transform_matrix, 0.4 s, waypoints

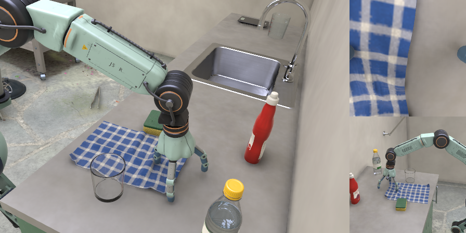R 611 160 930, 12 8 -99, 93 -34 9, 134, tips 0 -77 146, 64 37 147, -64 37 146. Camera 759 -344 1469, -28 78 -56, 91 40 11
matrix: 0.334 0.935 0.121 0.611 0.935 -0.345 0.084 0.160 0.120 0.085 -0.989 0.930; gripper: 0.134; thumb: 0.000 -0.077 0.146; index: 0.064 0.037 0.147; middle: -0.064 0.037 0.146

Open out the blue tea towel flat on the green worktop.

matrix: 0.341 0.931 0.130 0.619 0.932 -0.353 0.083 0.157 0.123 0.093 -0.988 0.929; gripper: 0.142; thumb: 0.000 -0.080 0.147; index: 0.071 0.041 0.147; middle: -0.070 0.040 0.146
